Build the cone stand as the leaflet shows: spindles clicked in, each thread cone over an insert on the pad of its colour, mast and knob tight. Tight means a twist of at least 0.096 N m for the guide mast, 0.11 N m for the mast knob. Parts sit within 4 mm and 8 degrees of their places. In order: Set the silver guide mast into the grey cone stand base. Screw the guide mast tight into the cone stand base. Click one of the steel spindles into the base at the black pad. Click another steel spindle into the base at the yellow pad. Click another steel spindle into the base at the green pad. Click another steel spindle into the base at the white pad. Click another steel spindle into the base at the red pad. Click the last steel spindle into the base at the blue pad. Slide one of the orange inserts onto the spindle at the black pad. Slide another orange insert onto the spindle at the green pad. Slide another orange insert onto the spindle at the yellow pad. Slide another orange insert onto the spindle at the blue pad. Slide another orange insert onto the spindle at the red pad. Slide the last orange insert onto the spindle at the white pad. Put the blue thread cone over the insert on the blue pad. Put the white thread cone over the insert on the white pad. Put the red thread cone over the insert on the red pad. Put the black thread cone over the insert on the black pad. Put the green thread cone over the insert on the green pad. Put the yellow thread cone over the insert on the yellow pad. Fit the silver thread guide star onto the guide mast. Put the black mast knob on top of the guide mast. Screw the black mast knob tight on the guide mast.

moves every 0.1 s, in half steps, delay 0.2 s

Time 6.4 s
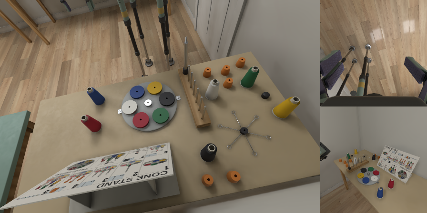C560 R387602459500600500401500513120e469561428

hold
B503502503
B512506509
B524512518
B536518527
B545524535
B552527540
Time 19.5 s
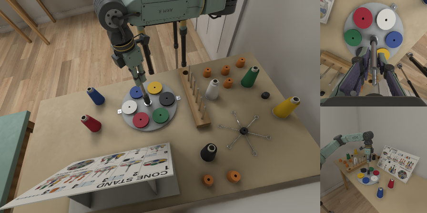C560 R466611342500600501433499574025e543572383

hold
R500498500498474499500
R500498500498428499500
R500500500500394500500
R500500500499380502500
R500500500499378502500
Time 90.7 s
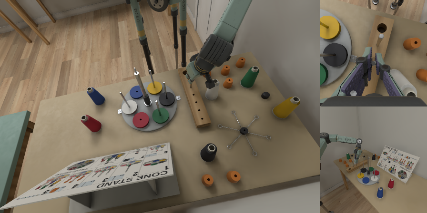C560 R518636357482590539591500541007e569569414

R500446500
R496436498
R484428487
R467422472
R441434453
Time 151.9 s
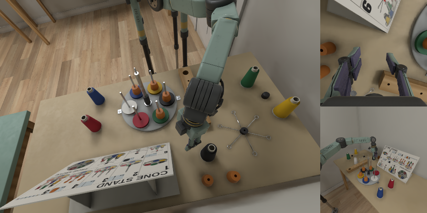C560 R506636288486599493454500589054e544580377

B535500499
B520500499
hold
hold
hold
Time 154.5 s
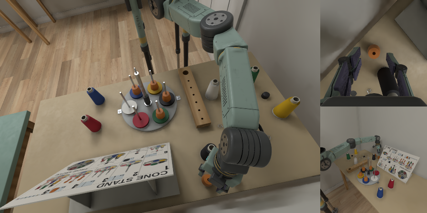C560 R522643257489598485419499558054e537586357

R499542502
R500522500
hold
hold
R498500499500500500476
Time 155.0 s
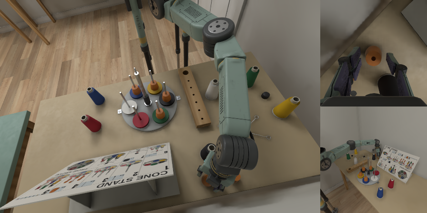C560 R522653258488598485419499558054e538590357

hold
R500500500
hold
hold
hold
hold
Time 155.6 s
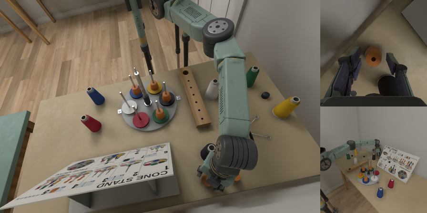C560 R522653258488598485419499558054e538590357

hold
hold
hold
hold
hold
R500486500
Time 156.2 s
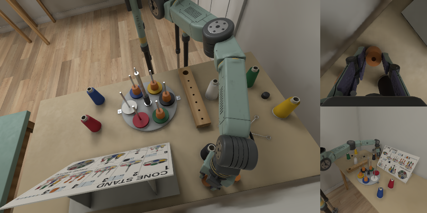C560 R522653258488598485419499558035e538590357

R499468502
R494438511498506499500
R485418524500516500500
R474406545500528500500
R461404565502536501500
R453412581502540501500
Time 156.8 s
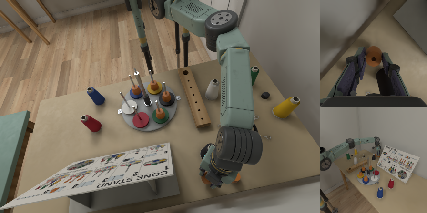C560 R520639261488598485423500564035e542580361

R445420588502544501500
R438426592502544501500
R434428592502546501500
R429430589504548502500
R422434585504548502500
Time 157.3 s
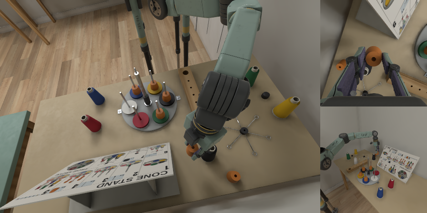C560 R506617283484598490452501588035e552567372

R411444580502548501500
R403456578502548501500e487486495
R396470574502548501500e479494484
R391486574502550501500
R391504570502550501500
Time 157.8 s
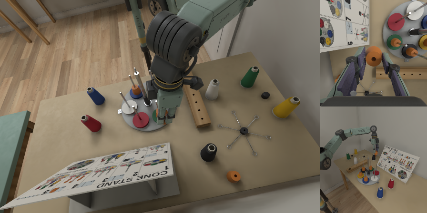C560 R484602304481598498493501600035e550562374

R398522566502548501500
R425544549502538501500
R456556529501524503500
R481550510501512503500
R494534503
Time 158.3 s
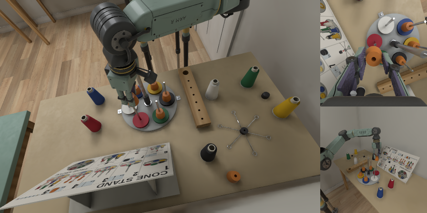C560 R460607320483598506532500595035e544565367

R500516500
hold
hold
hold
hold
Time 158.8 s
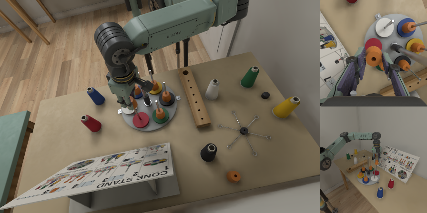C560 R459614321482598507535500594035e545567366

hold
hold
R503500499
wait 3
R497500501
R497502501
R497504501
R498506499
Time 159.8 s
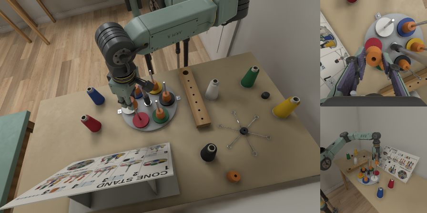C560 R459614321482598507535500594035e545567366

R500508500
R500510500
R500512500
R500512500
R500508500
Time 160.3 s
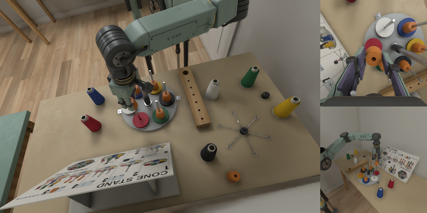C560 R459616321482598507535500594035e545568366

hold
hold
R500522500
R500546500e505526494
R500562500e506536492
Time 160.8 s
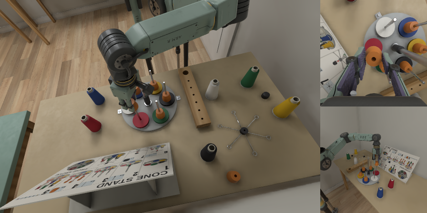C560 R459617321482598507535500594035e545569366

R500564500
R500562500
R500562500
R500560500
R500554500
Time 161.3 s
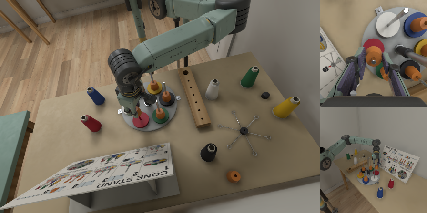C560 R459634321482598507535500594035e547577364

R500542500
R501530503
R500520500
R500516500
hold
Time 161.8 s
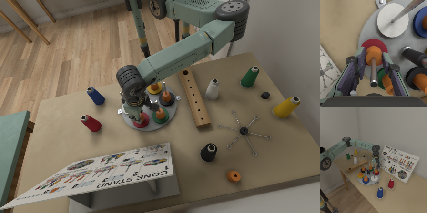C560 R459645321482598507535500594035e547582364

hold
hold
R500500500500500500513
hold
hold
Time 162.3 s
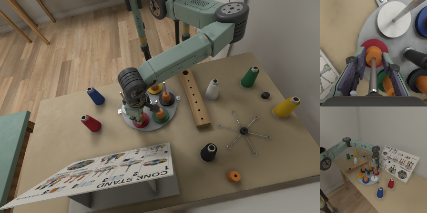C560 R459647321482598507535500594035e547582364

hold
hold
hold
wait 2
R500476500
R500450500500502500500
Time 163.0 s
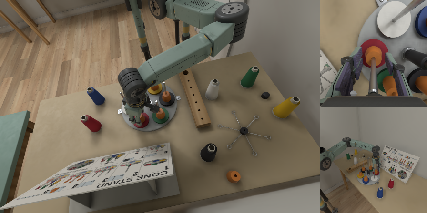C560 R459647321482598507535500594048e547582364

R503430499501518503500
R504418497503536504500
R507404495505556507500
R515392490505570507500e472484485
R524402483506578505500e462490478
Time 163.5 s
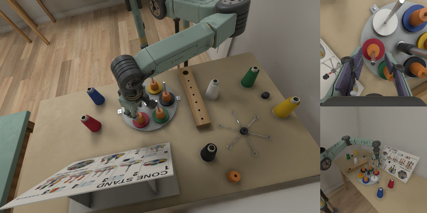C560 R460628320481597513557500582048e545576364

R532422478505580503500e457472482
R543446470504582502500e459462488
R553464464502584501500e463456494
R562486458503584499500e468472492
R569502455500584500503e477476497
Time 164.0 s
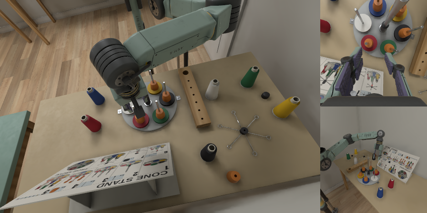C560 R469609314493596527597501524048e536569360

R572516452498584499500e488490498
R576522454498582499500e495492502
R580522456498584499500
R581520457498584499500
R579520458500584500500
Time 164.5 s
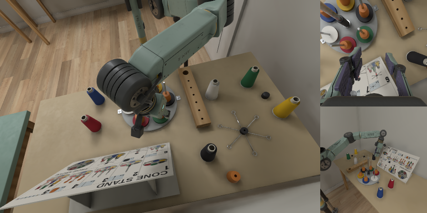C560 R489612302513596525587501451051e533566360

R580520459501584498500
R579518458499584497500
R576518458499582497503
R577520457500584496500
R572522457500582496500
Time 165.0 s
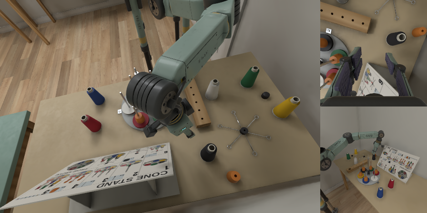C560 R509617291527596509529501404052e539568362

R570526453498582495500
R569528450497584496500
R564530447497584496500
R564534443497584496500
R560538441497582496500
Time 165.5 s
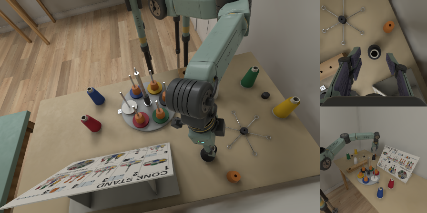C560 R528623278529595486456500410054e549572368

R557538442496582498500
R553540442495582497500
R548540444494578499500
R536536453496564500500
R527526466496546500500
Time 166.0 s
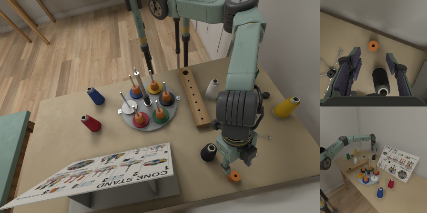C560 R543634263514593467407500463054e556582371

R512512481497524501500
R503504495
hold
hold
R495506504
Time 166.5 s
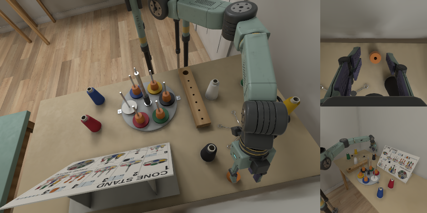C560 R546637259506593463401500483054e556586370

R489514508
R489524508
R495534506
R498548504
R499556502
